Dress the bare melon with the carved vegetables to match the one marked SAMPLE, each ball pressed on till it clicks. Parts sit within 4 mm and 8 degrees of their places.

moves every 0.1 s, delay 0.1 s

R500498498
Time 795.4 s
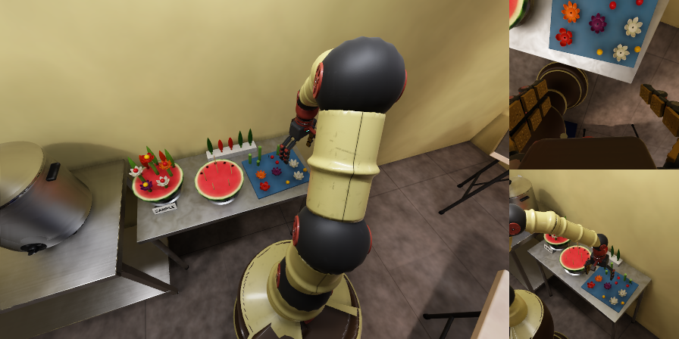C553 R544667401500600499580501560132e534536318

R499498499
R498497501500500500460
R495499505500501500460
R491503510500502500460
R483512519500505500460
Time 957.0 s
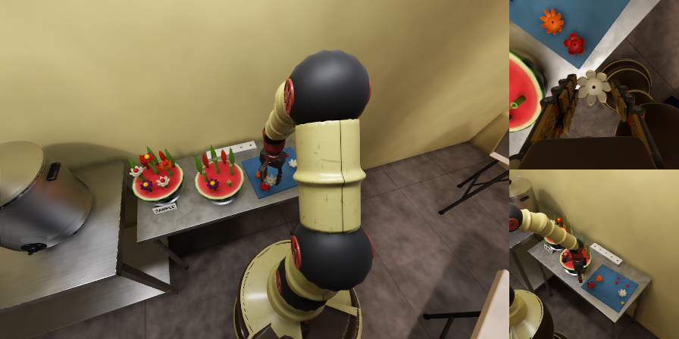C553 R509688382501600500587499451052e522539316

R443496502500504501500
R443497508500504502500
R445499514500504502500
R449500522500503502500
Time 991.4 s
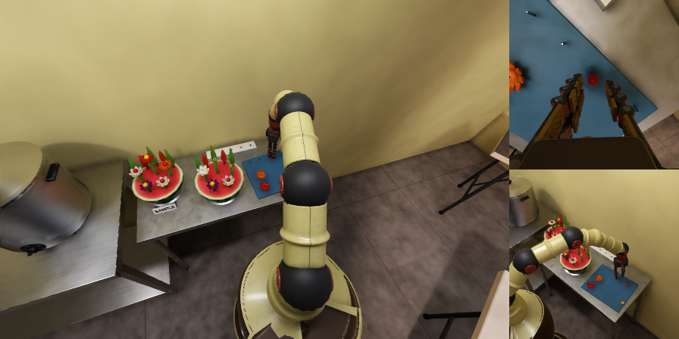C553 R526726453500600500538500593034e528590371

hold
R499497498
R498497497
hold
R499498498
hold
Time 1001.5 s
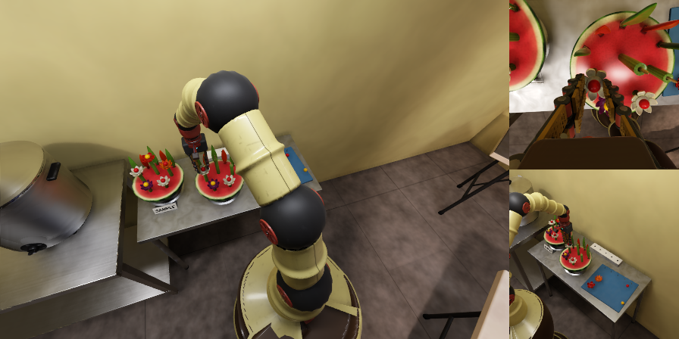C553 R440687399500600500596500529028e489554331

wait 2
R501497500
R501494500500500500540
R502485500500500500540
R505477500500500500540
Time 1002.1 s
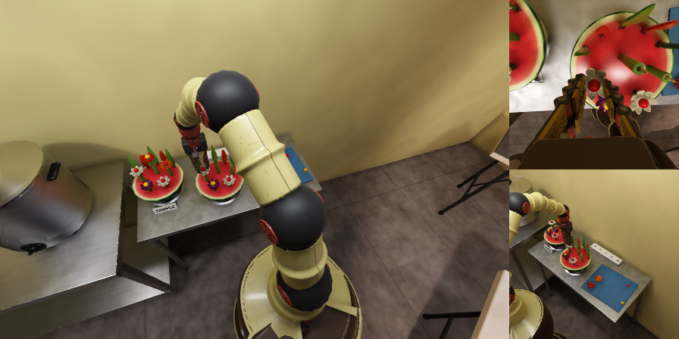C553 R440683399500600500596500529028e490553330

R515469503500501500540
R527467507500502500540
R539474512500502500536
R548484516500502500500
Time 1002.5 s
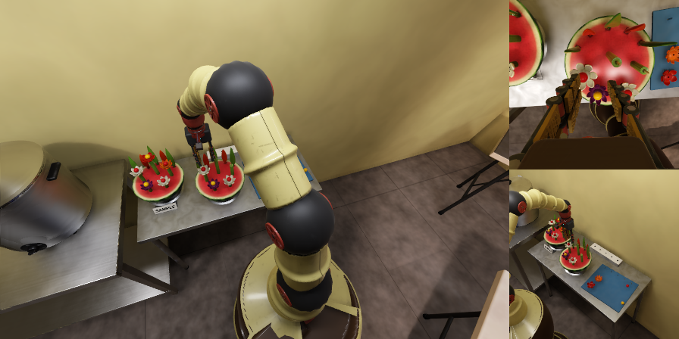C553 R453672403500600501596500527055e497546327

R552496516499502500500
R552504516500502500500
R550511516500502499500
R549515514500502499500
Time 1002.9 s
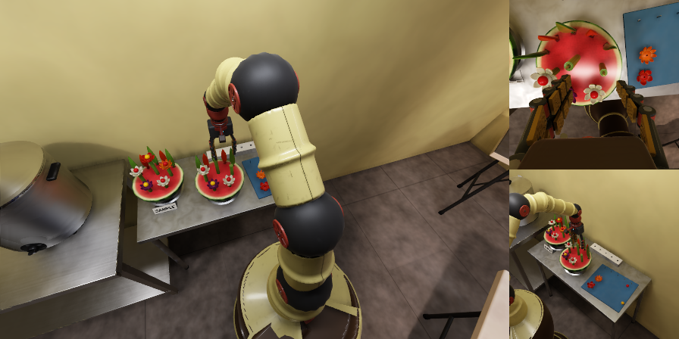C553 R471674409499600500597501524070e506546329

R547521513500502499500
R545525513501502499500
R542529513501502499500
R540533511501502499500
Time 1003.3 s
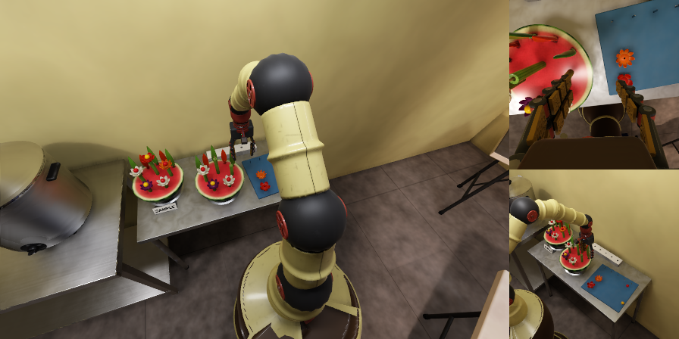C553 R492687416499600500598501521070e512550336

R536538510500502499500
R531541509501502499500
R526544507501502500500
R521546505501503500500
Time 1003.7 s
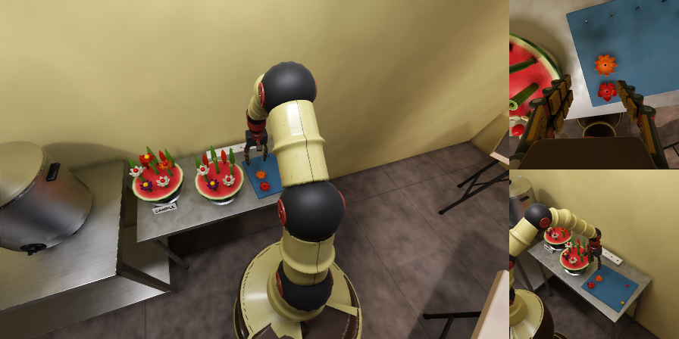C553 R504703419499600499598501518070e517559346

R515548503
R510547501501501499500
R505536500
R501523499
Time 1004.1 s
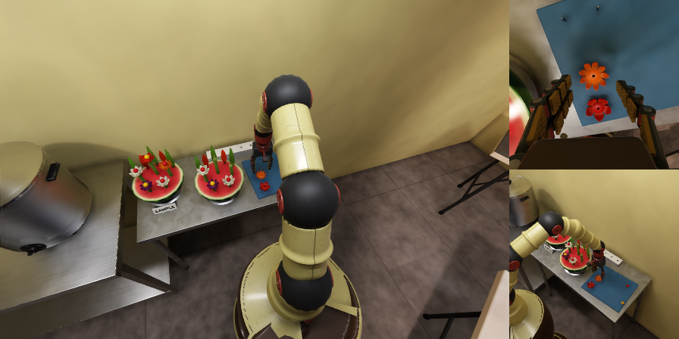C553 R509722420500600499599500516070e518571355

R499510499
R499504498
hold
hold
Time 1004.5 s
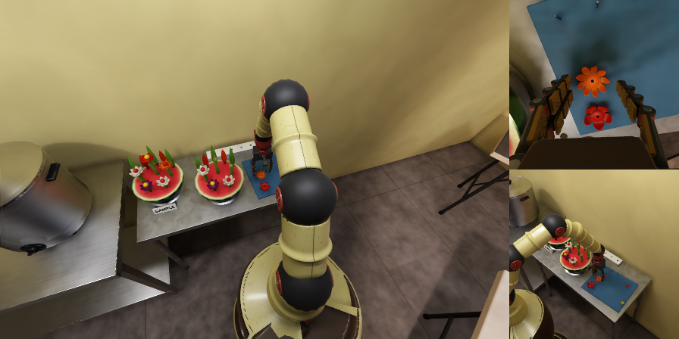C553 R509726421500600500599500516070e518573357

hold
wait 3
R499497497
hold
hold
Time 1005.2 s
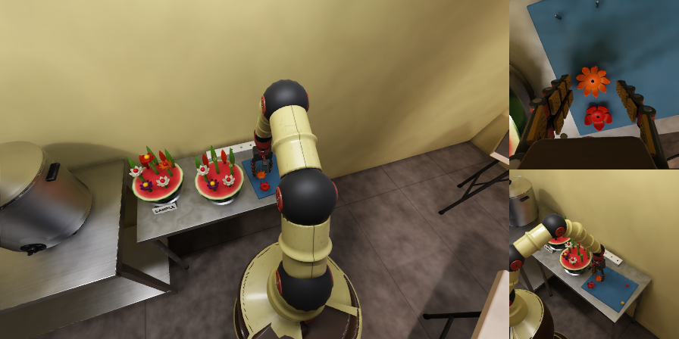C553 R509725420500600500599500516070e518573357

hold
R499503499500501500500
R499508500
R499511499
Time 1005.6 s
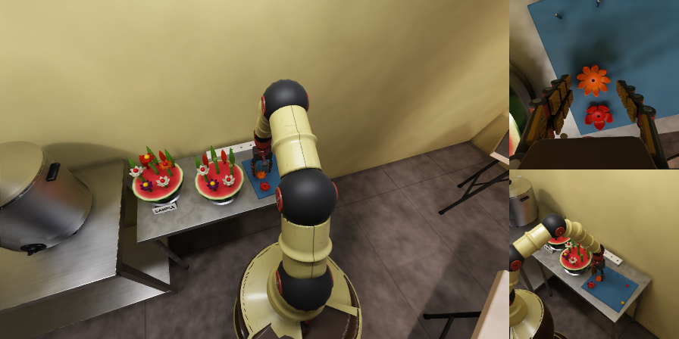C553 R509727421500600500599500515070e518574358

R500510499
R500508499
R500506499
hold
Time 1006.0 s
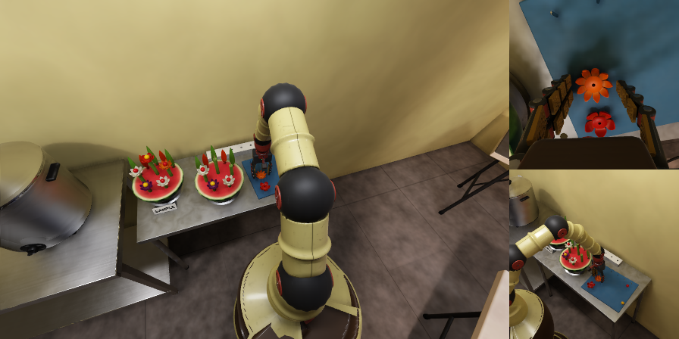C553 R509732421500600500599500515071e517577360

hold
R500498498500500500483
R500499498
hold
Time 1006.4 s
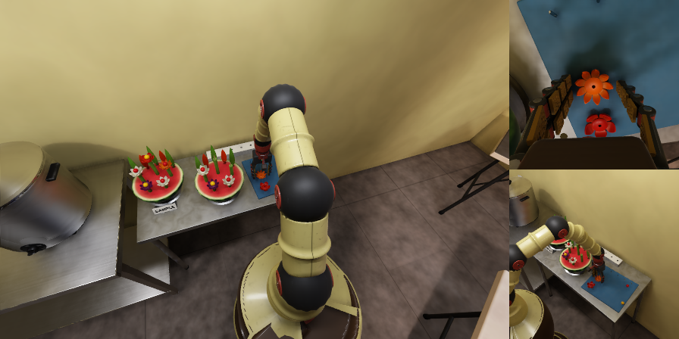C553 R509732421500600500599500515070e517578360

hold
hold
hold
hold
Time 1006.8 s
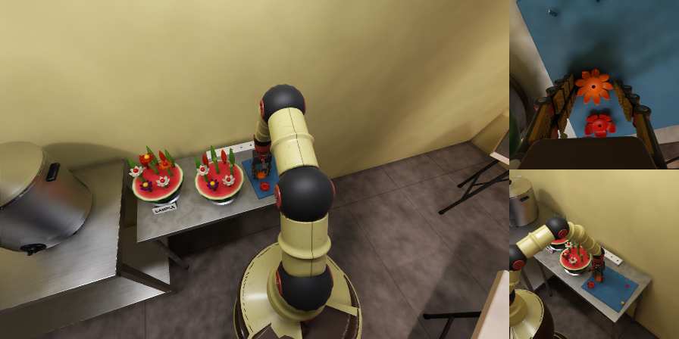C553 R509732421500600500599500515057e517578360

hold
hold
R500498499501500500497
hold
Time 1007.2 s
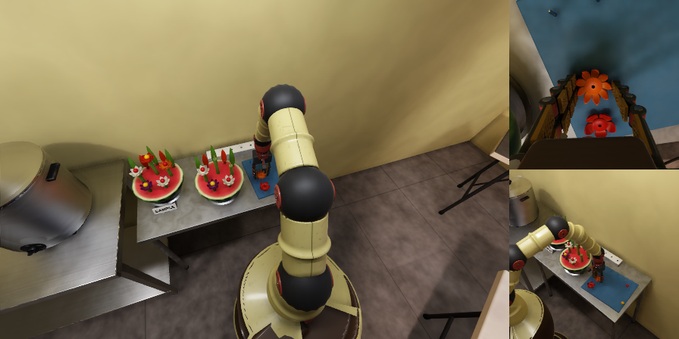C553 R509732421500600500599500515054e517578360

R500498498500500500500
hold
R500498499500500500496
R500498499500500500509
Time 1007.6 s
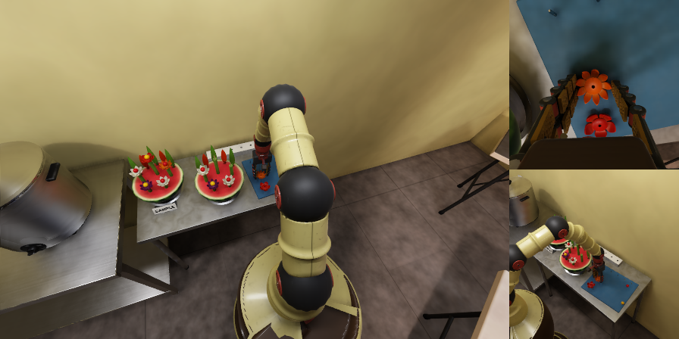C553 R509732420500600500599500515054e517578360

R500498499500500500490
R499498499500500500510
hold
R500498499500500500490
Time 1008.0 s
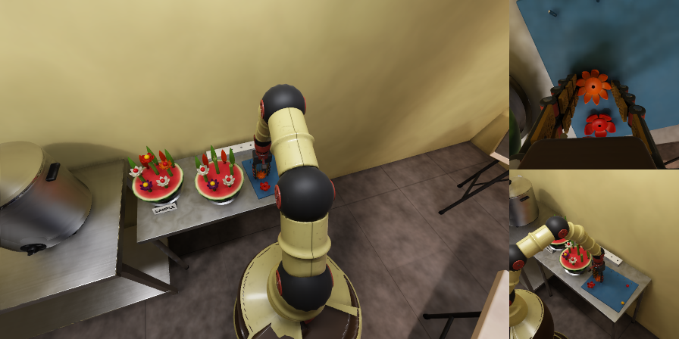C553 R509732421500600500599500515053e517578360

R500498499500500500490
hold
R500498498501500500497
hold
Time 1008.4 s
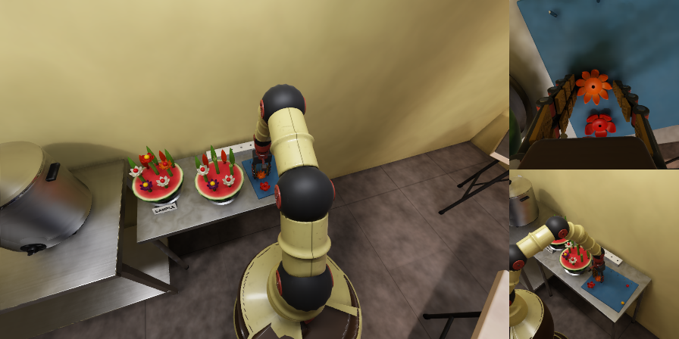C553 R509732421500600500599500515062e517578360

hold
hold
hold
hold
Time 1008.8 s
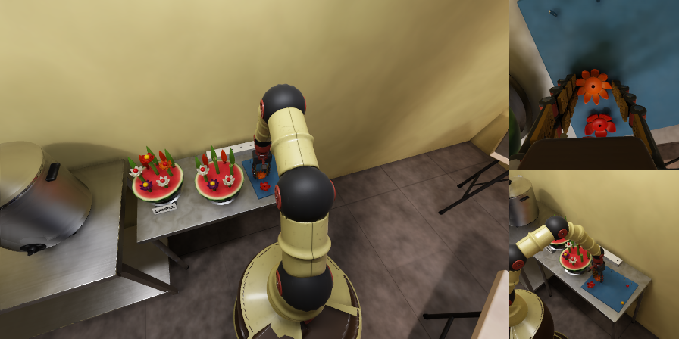C553 R509732421500600500599500515054e517577360

hold
hold
R500498499500500500497
R500498499500500500496
R500498499500500500508
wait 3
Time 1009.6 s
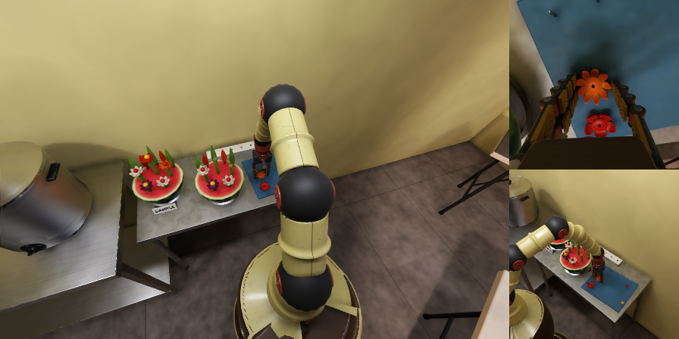C553 R509732421500600500599500515053e517578360

R500499499500500500490
hold
R500498499500500500509
hold
hold
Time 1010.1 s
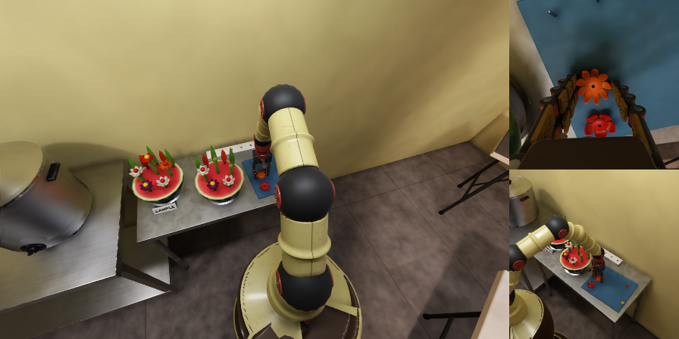C553 R509732421500600500599500515053e517578360

R499499498500500500490
hold
R500498498500500500509
hold
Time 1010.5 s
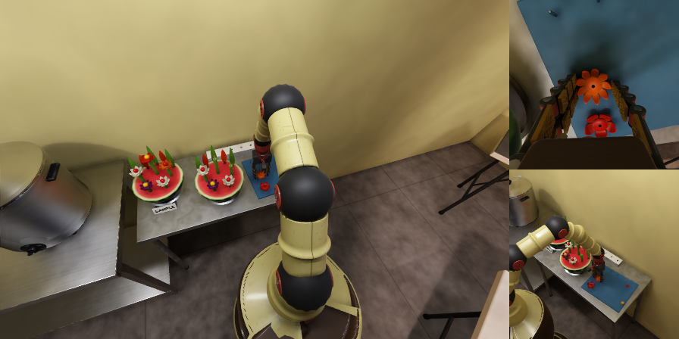C553 R509732421500600500599500515054e517578360

hold
hold
hold
hold
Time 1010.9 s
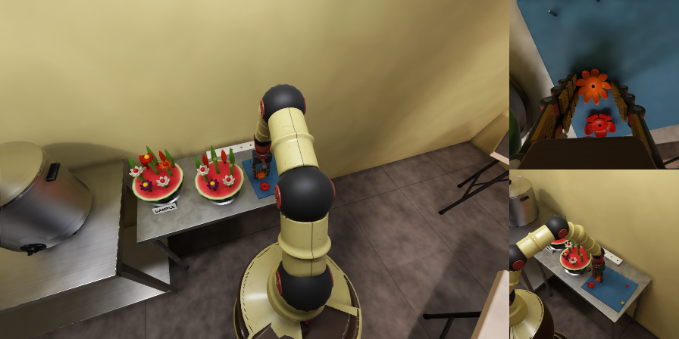C553 R509732421500600500599500515053e517578360

hold
R500497499
R500493499
R499483499
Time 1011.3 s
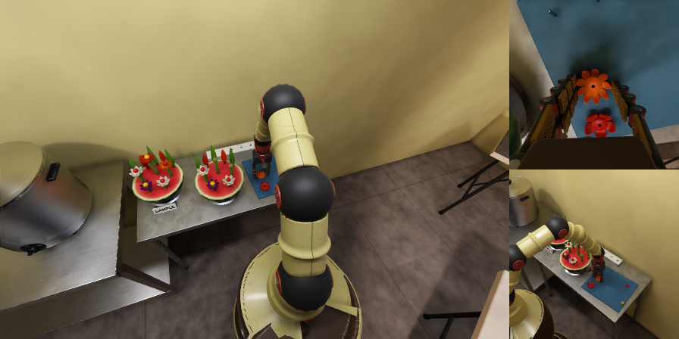C553 R509731420500600500599500515054e518577359

R499472499501498500500
R497458498501491500500
R495448497500485500500
R491442498500482500500
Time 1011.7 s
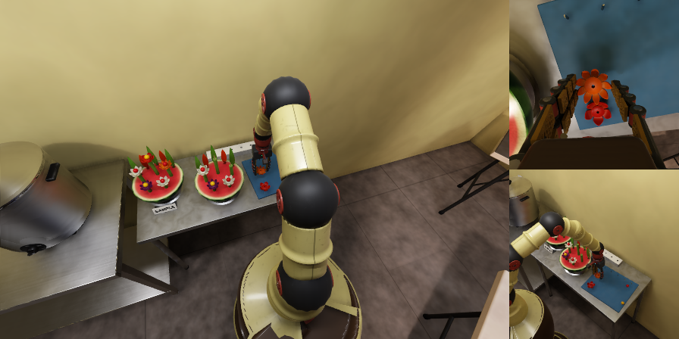C553 R508715420500600501596500526054e518566352

R487443496499481499500
R482445495499480499500
R477447494499481500500
R472450492499481500500
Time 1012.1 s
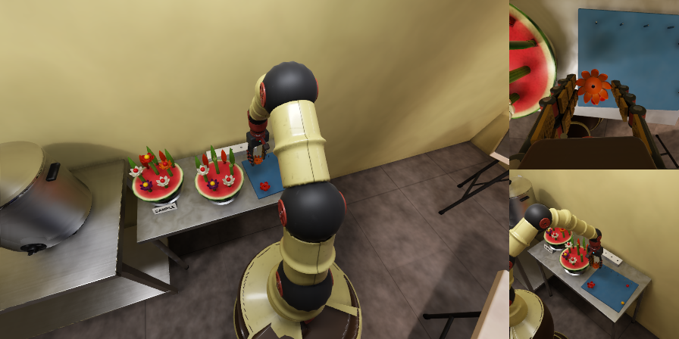C553 R500692419500600501585500552054e516554341

R467452491499481500500
R461458489499481500500
R456464489500481500500
R452475487500481500500
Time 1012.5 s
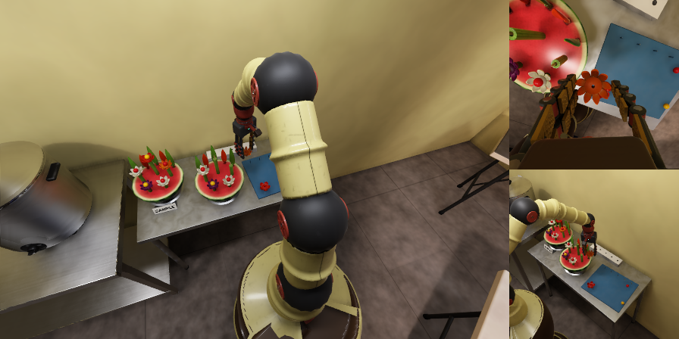C553 R482674415500600501565499576054e511546332

R451483487499482500500
R462494489499489500500
R476501493
R489503496
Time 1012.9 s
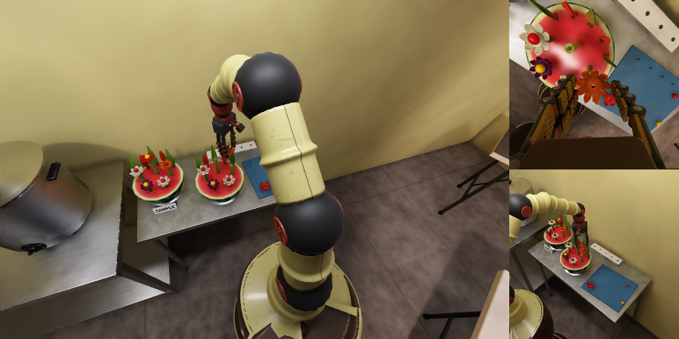C553 R469672411501600500554499584054e505546330

R496501498
hold
R501499499500499501500
hold
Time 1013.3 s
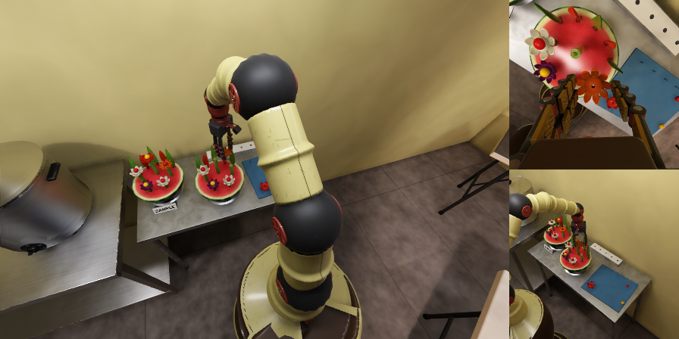C553 R467672411500600500553500585054e504546330

hold
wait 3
R501499500
hold
hold
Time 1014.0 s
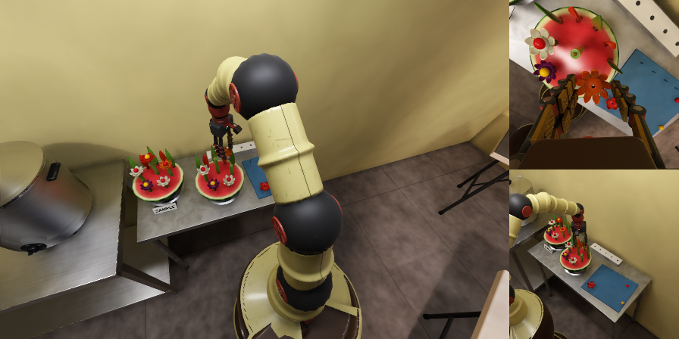C553 R468673411500600500553500585054e504547330

R501498499
hold
R502501498
R505507496
R508514494
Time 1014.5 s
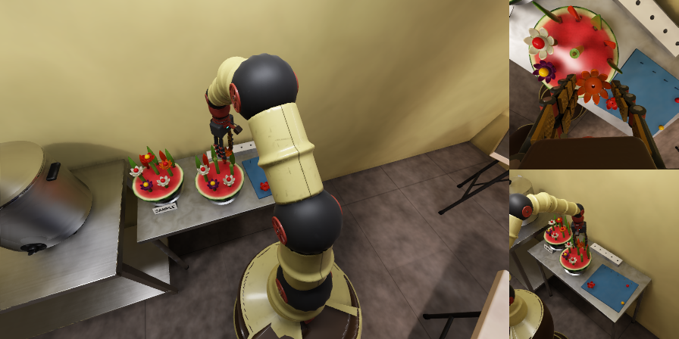C553 R468674411500600500553500585054e505547330

R509519493
R508519494
R506516496
R504513497
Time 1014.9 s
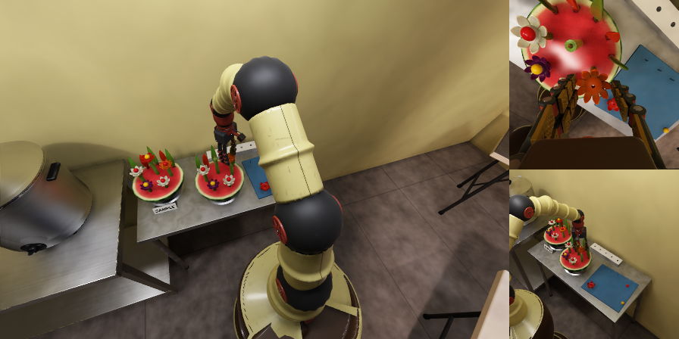C553 R471682409500600500553500585054e505549332

R502511498
R501510499
R501510499
R500510499
